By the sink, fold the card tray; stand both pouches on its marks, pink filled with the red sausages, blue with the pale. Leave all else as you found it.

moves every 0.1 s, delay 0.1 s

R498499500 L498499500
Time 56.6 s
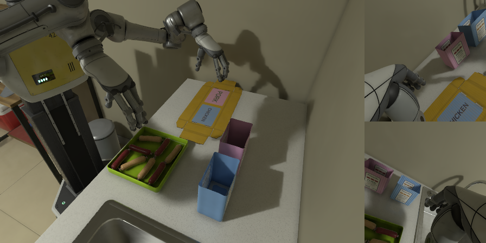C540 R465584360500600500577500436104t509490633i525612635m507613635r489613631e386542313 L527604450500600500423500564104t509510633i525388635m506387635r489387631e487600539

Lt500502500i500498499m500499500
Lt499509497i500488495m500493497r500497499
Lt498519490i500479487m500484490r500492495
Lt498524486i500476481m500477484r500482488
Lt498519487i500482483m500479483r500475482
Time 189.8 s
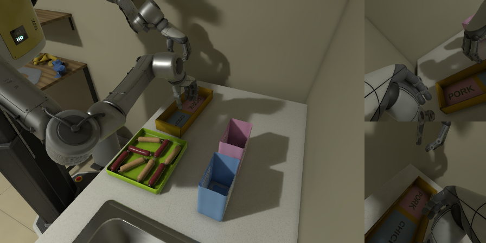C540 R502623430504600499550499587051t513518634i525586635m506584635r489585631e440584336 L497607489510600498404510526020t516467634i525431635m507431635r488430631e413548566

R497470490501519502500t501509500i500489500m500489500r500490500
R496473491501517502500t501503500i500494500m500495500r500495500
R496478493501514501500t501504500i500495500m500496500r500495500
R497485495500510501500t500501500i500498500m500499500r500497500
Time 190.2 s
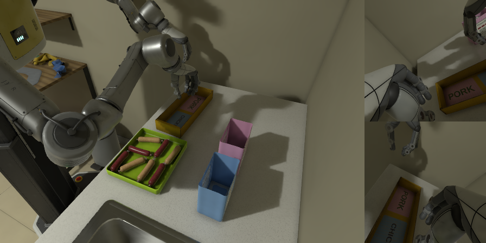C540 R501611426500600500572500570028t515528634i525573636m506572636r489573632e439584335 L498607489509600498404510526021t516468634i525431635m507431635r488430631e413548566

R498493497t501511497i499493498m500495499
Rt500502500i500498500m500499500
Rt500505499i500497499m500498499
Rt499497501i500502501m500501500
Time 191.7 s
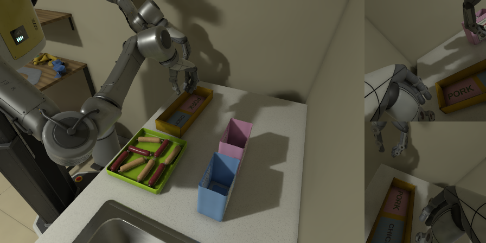C540 R501607424499600500577501563021t516532634i525569636m506569635r489570631e439583334 L497607488509600498404510526021t516468634i525431635m507431635r488430631e413548566

L498498496500500500500 B489492457
B485489444
B483487434
B481486429
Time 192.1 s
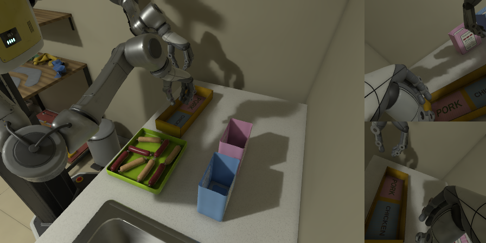C540 R497607407499600500583501556021t516532634i525569636m506569635r489570631e424583320 L499607471509600496407510535021t516468634i525431635m507431635r488430631e424548553

B481486426
B481486425
B482487429
B483488437
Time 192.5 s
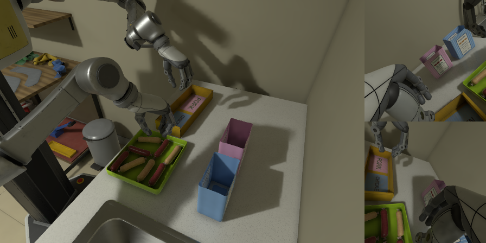C540 R479607364499600500594500535021t516532634i525569636m506569635r489570631e392583300 L496607426508600495418509556021t516468634i525431635m507431635r488430631e442548527

B486490446
B489492459
B493495473
hold
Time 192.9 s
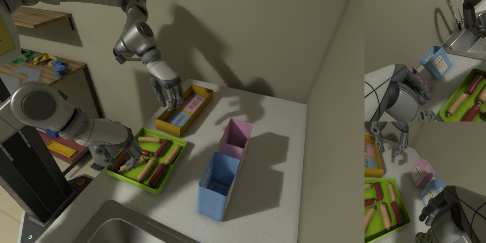C540 R462607340500600501598500520021t516532634i525569636m506569635r489570631e365583289 L488607399507600494427509568021t516468634i525431635m507431635r488430631e451548505

hold
hold
R490492490500498500500t499496500i500503500m500504500r500504500 L508499489500497501500 B500500499
R478483476500496500500t499495500i500505500m500505500r500505500 L514498473501495501500
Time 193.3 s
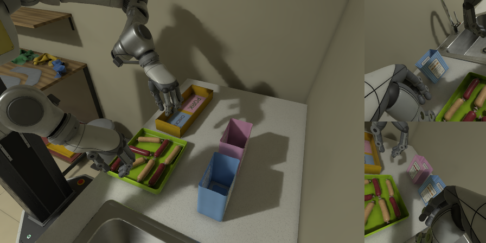C540 R459608336499600500599501517021t516532634i525569636m506569635r489570631e361583288 L487607394507600493429509570021t516468634i525431635m507431635r488430631e452548503

R469478464500495500500 L520498460502493501500
R466476460500495500500 L525498455502491501500
R466474460500494500500 L529498455501490501500e514504443
R466473462500494500500 L530498456501490501500
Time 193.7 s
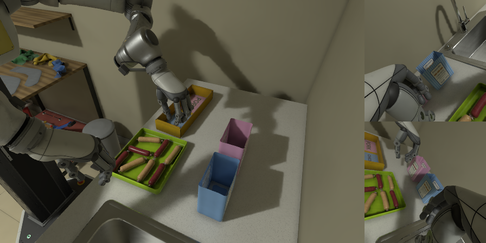C540 R448599323500600500597500523031t515527634i525574636m506574635r489575632e350577278 L496607379505600496423506563021t516468634i525431635m507431635r488430631e457551486

R466473462500494501500 L529498457501490501500
R467473463500494501500 L528498456501490501500
R471477468500495500500 L528498456501491501500
R478483476500496500500 L528499457501491501500e496496435
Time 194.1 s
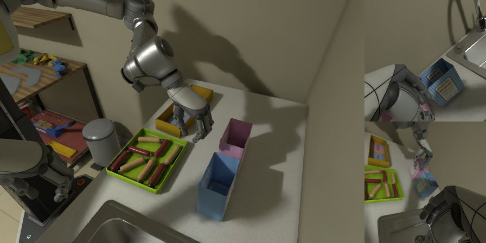C540 R435589307500600500595500532031t515527634i525574636m506574635r489575632e334566266 L509607361502600498414502552021t516468634i525431635m507431635r488430631e461551462

R488491487 L523499465501492500500
L517499475500494500500
L510499488
hold
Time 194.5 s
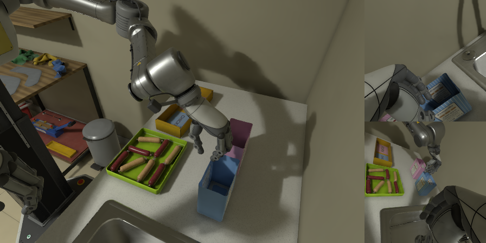C540 R429585300500600500594500535031t515527634i525574636m506574635r489575632e327561263 L518607345499600500409499542021t516468634i525431635m507431635r488430631e459550439

R499498503
hold
hold
hold
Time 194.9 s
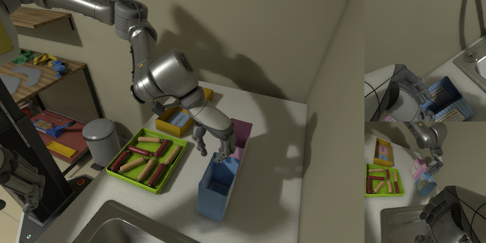C540 R430584301500600500594500535031t515527634i525574636m506574635r489575632e327560263 L519607345499600500409500542021t516468634i525431635m507431635r488430631e459550438

L500499502
L500499503
hold
hold
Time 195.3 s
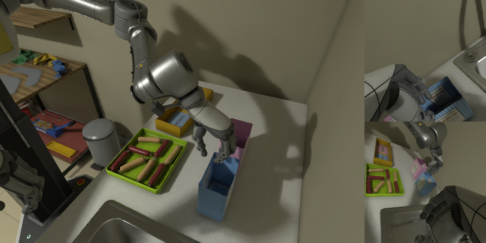C540 R430584300500600500594500535031t515527634i525574636m506574635r489575632e327561263 L520607344500600500409500542021t516468634i525431635m507431635r488430631e459550438

hold
hold
L497514498500497500500
L495529495500496499500
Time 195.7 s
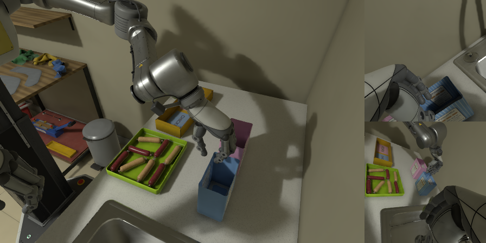C540 R430584300500600500594500535031t515527634i525574636m506574635r489575632e327561263 L520607345500600500409500541021t516468634i525431635m507431635r488430631e459550438

L495534496500497499500
L497526499
L498515502
L499504502500500500500
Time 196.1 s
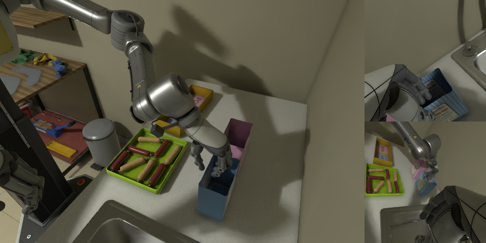C540 R430585300500600500594500535031t515527634i525574636m506574635r489575632e327561263 L518620343500600500407500538021t516468634i525431635m507431635r488430631e456557434

hold
Lt500498500i500501500m500501500r500502500
Lt501495500i500504500m500505500r500505500
Lt501495500r500505500
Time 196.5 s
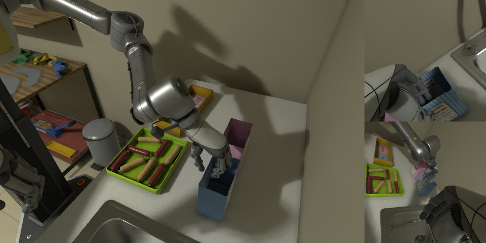C540 R430584300500600500594500535031t515527634i525574636m506574635r489575632e327561263 L518621343500600500407500538019t516467634i525431635m507431635r488431631e455557433

L499499502t501495500i500504500m500505500r500505500
Lt501496500i500504500m500505500r500505500
Lt501496500i500504500m500505500r500505500
Lt501496500i500505500m500505500r500506500
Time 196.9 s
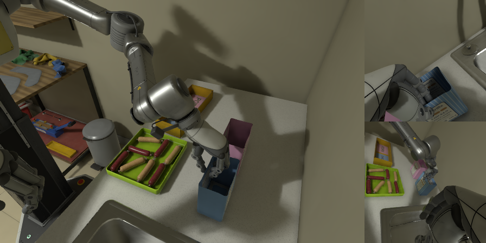C540 R430584300500600500594500535031t515527634i525574636m506574635r489575632e327561263 L518621343500600500407500538008t517461634i525436635m507437635r488437632e455557433

Lt501496500i500505500m500505500r500506500
Lt501496500i500505500m500505500r500506500
Lt501496500i500505500m500505500r500506500
Lt501494500i500506500m500506500
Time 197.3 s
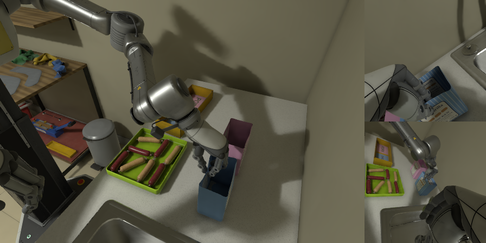C540 R430584300500600500594500535031t515527634i525574636m506574635r489575632e327561263 L518621343500600500407500538000t517458635i525442636m507443636r488445632e455557433

Lt501497500i500507499
Lt501492498i499506498m499504498
Lt502486496i498508498m499506497
Lt502481494i497510497m499508496
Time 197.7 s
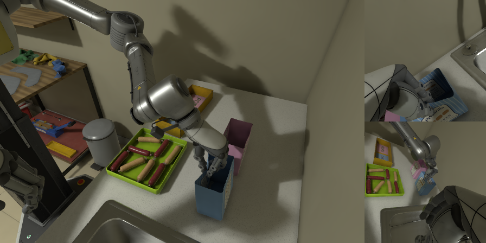C540 R430584300500600500594500535031t515527634i525574636m506574635r489575632e327561263 L518621343500600500407500538000t517459636i526444636m507445637r488448632e455557433

Lt502482494
L499497502t502482494
L499489502t502482494e502492498
L499479502t502482494
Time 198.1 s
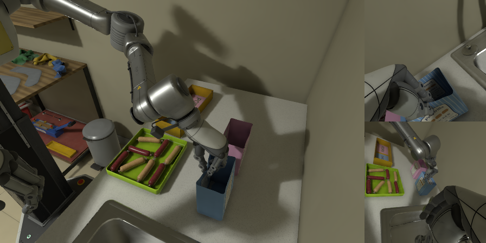C540 R430584300500600500594500535031t515527634i525574636m506574635r489575632e327561263 L518620343500600500407500538000t517458636i526444636m506445637r488448632e455557433

L498469501498500497500t502482494
L498464502497500494500t502482494
L498464502497500494500t502482494
L498470503498500495500t502482494
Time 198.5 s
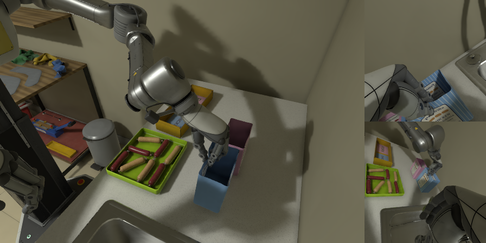C540 R430584300500600500594500535031t515527634i525574636m506574635r489575632e327560263 L518607343506600497408507538000t517458636i526444636m506445637r488448632e458553437

L499482502499500497500t502482494
L500493502t502482494
Lt502482494
Lt502482494
